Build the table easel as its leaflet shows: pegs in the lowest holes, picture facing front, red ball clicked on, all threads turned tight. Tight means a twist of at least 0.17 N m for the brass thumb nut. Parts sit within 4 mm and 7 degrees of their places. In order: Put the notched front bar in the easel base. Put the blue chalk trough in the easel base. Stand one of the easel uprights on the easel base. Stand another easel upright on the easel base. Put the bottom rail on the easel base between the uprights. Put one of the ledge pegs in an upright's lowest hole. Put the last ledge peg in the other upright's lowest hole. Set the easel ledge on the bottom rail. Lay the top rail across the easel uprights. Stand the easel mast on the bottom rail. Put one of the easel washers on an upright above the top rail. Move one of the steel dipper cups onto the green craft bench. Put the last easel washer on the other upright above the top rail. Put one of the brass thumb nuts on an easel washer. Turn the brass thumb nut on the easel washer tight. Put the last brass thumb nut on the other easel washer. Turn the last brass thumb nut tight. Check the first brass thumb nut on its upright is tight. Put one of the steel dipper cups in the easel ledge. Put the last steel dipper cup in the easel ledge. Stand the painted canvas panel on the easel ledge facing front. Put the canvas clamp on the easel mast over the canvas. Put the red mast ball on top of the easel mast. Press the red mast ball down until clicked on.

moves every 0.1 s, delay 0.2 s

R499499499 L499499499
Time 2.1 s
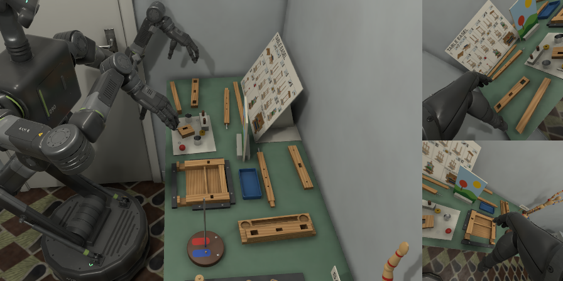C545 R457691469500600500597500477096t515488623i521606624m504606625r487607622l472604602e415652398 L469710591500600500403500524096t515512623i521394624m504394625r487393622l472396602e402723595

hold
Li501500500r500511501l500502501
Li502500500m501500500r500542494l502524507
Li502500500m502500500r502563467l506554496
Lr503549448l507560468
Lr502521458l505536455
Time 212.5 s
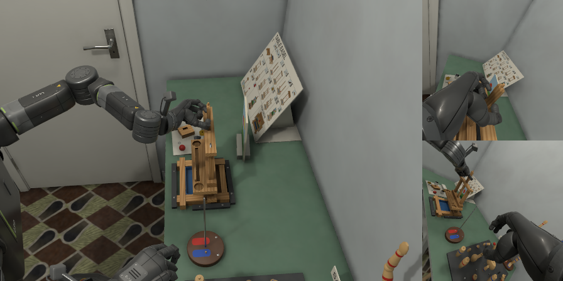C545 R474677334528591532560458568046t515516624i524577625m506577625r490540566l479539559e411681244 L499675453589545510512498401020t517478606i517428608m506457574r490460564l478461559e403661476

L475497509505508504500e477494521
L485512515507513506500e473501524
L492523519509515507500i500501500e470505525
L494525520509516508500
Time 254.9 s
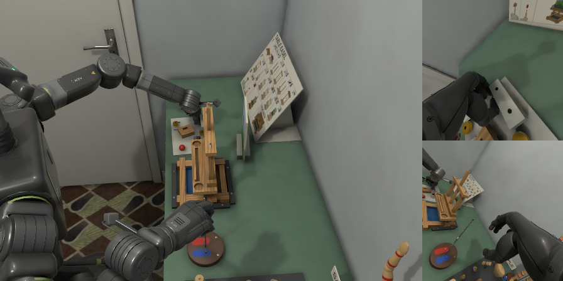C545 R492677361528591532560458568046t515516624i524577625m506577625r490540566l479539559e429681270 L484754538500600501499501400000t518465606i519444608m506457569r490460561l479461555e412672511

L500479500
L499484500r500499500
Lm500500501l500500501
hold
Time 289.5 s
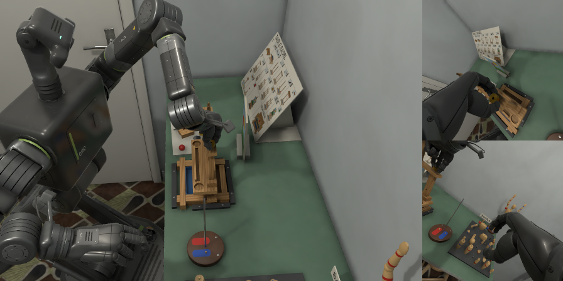C545 R456677345542591506590458514046t515516624i524577625m506577625r490540566l479539559e349681316 L500681432501600500456501410018t516469624i523436625m506435625r490460561l479460555e466609480

L499499503500560500500
L499499503500560500500t499491498i500504500m500506498r500499498l500499498
L499500502501561500500t499489497i500504499m500507497e508515560
L499500502501561500500r499499499
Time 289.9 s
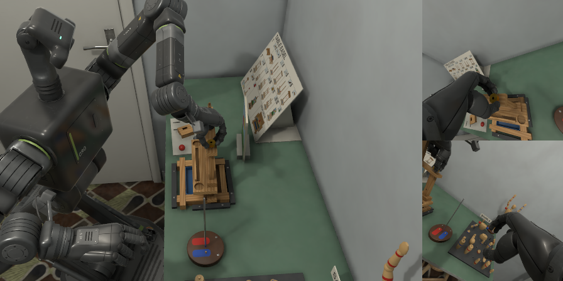C545 R456677345542591506590458514046t515516624i524577625m506577625r490540566l479539559e349681316 L500681433501600500410501456018t516468623i523436624m506435625r490459558l479459553e469609497

L500500501501561500500t499488497i499505499m499508498r499498499e508529558
L501500502500559500500i499504499
L501500502500554500500
L501500502500551501500
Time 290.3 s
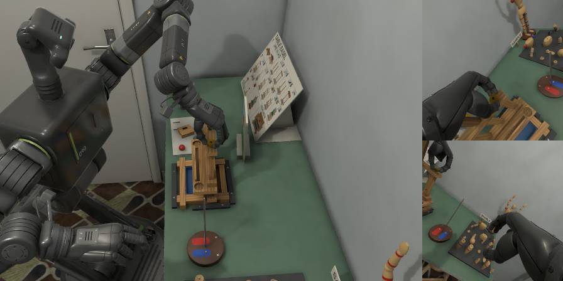C545 R456677345542591506590458514046t515516624i524577625m506577625r490540566l479539559e349681316 L500681433501600501407501536017t516468624i524437625m506435625r490458556l478459551e473617520

L501500501500549501500e516545519
L502500501500550500500e522556510
L502500502500552500500e526561495
L502500503501555500500t499490497i500503499
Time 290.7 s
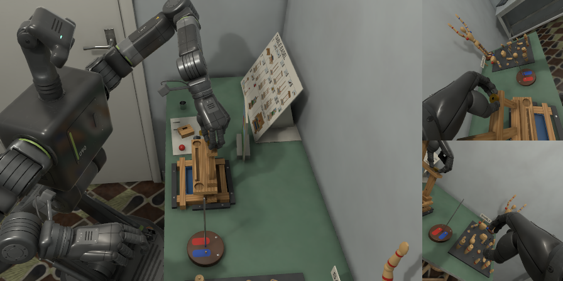C545 R456677345542591506590458514046t515516624i524577625m506577625r490540566l479539559e349681316 L499681433501600500453500588016t516468624i523437625m505435626r490457556l478458551e477632532

L501500502501558501500t499488496i500504499m500508496
L501500501501560500500
L501500500500561500500
L501500500500562500500e514506447
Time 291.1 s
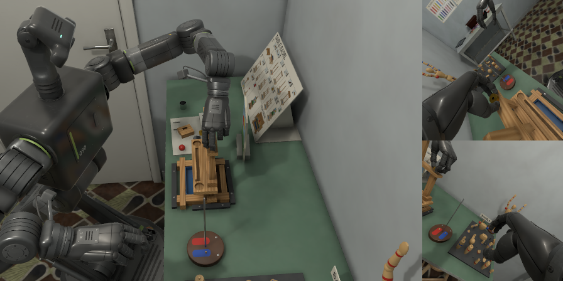C545 R456677345542591506590458514046t515516624i524577625m506577625r490540566l479539559e349681316 L500681434501600501522499597016t516468624i524437625m505436625r490457556l478458551e486651528

L501500500501562500500e510496441
L500500500502562499500
L500499500502555499500e500485448
Re499499500 L500500500501543500500e495473463
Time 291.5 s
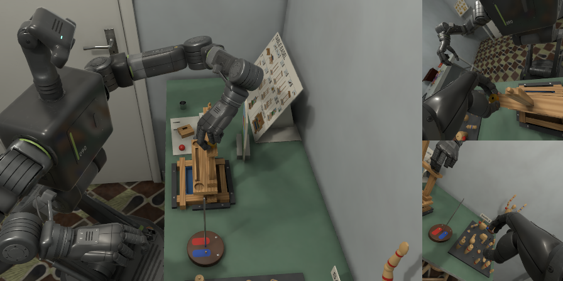C545 R456678345542591506590458514046t515516624i524577625m506577625r490540566l479539559e349681316 L501681434501600499587500550016t516467624i524438624m505435625r490457556l478458551e491655509

L500499501501529499500e492467477
Lt498491498i499502500m501507498
L500499502501504499500t498493498i499501500
Lm501506498
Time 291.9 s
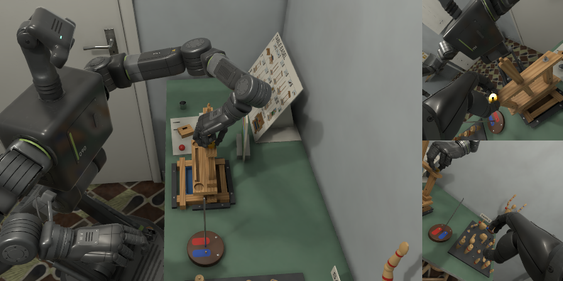C545 R456678345542591506590458514046t515516624i524577625m506577625r490540566l479539559e349680316 L501681433500600499600500492016t516467624i524438624m505435625r490457556l478458551e490646494

hold
L500500501
hold
Lt499496499i500501500m500503499
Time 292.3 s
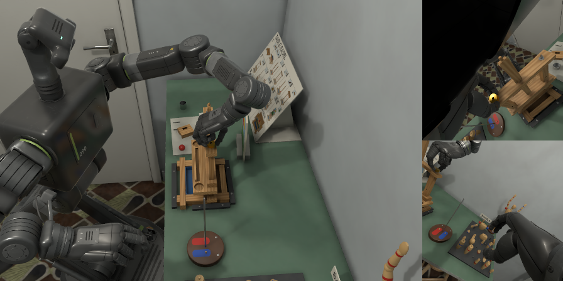C545 R456677345542591506590458514046t515516624i524577625m506577625r490540566l479539559e349680316 L501681433501600500599499488017t515468624i523438625m507435625r490457556l478458551e490645493

Lt500499500i500500501m500501500
Lt500501500i500499500m500499500
Lt500502500i500498500m500498500
Lt500502500i500498500m500497500
Lt500503500i500497500m500497500
Lt500505500i500495500m500497500r500500503l500500502
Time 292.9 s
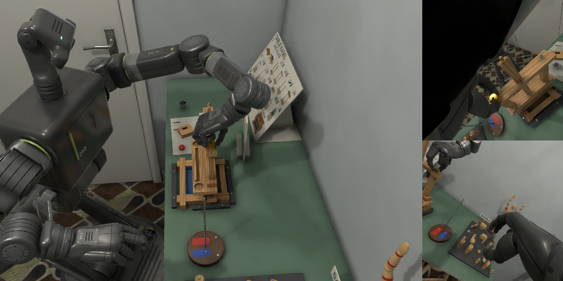C545 R456677345542591506590458514046t515516624i524577625m506577625r490540566l479539559e349680316 L501681433501600500599499488020t515470624i524436625m507433626r490457556l478458551e490645493

Lr500501504l500501503
Lr500502507l501503504
Ll501502505
L500499501500495500500r500499503l500500503
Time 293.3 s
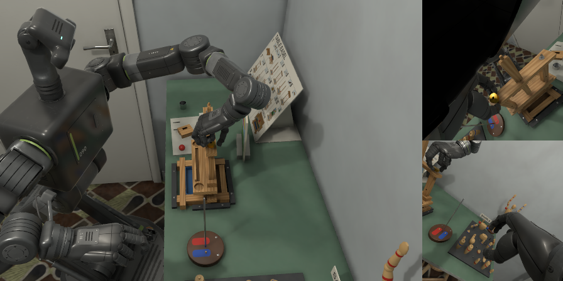C545 R456677345542591506590458514046t515516624i524577625m506577625r490540566l479539559e349680316 L501682433501600500599499488029t515475624i524431625m507430626r490458558l478459553e490645493

L499499501499485500500r500500502l500500503
L498499502499470500500r500500502e500498528
L498499502499454500500r500501502
L498499502499444500500l501500501e494492552
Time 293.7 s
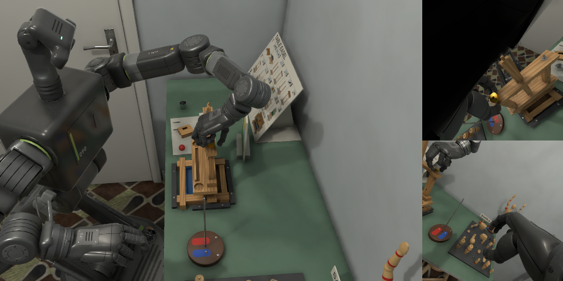C545 R456677345542591506590458514046t515516624i524577625m506577625r490540566l479539559e349680316 L501682433501600500600499496030t515476624i524431625m507430626r490459564l478461558e490645494

L498499501499440500500
L498499500499439500500e484488556
L498499500498438500500
L498499500498440500500e477478543
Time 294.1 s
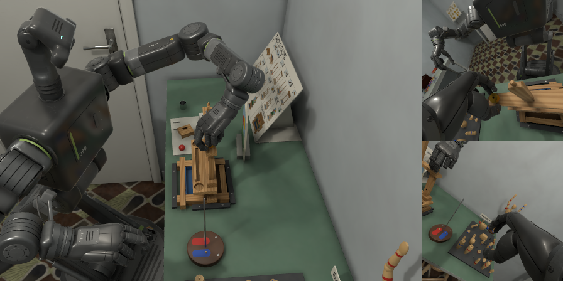C545 R456678345542591506590458514046t515516624i524577625m506577625r490540566l479539559e349680316 L500682433501600501580498560031t515476624i524430625m507430626r490460566l479461559e488643513

L499499500498443500500m500501500
L499498499498447500500e473463519
L499499499498451500500
L500499499499453500500e468448494
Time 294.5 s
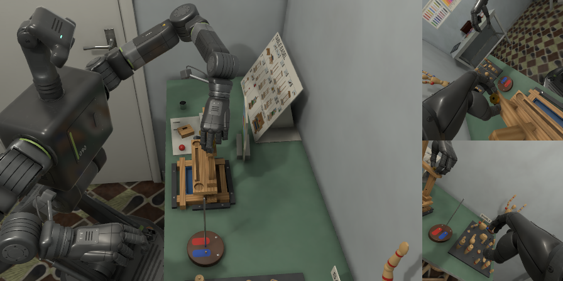C545 R456677345542591506590458514046t515516624i524577625m506577625r490540566l479539559e349680316 L500682433501600501513499599030t515476624i524430625m507430626r490460566l479461559e480635529

L500499500499455500500
L500499500499455500500
L500499500499455500500
L501499500500451500500e483470462
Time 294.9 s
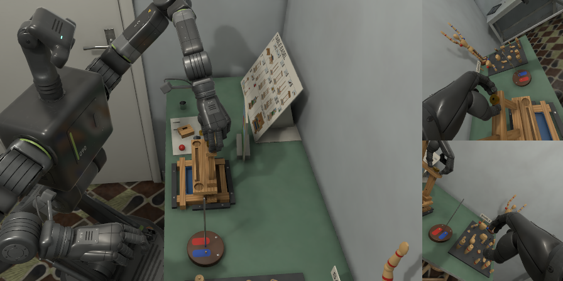C545 R456677345542591506590458514046t515516624i524577625m506577625r490540566l479539559e349680316 L499682432501600500450500587030t515476624i524430625m507431626r490460566l479461559e468617528

L501499500500448500500e500488464
L502500500499443500500e514501461
L503500500498441500500
L502500499499439500500e506499444
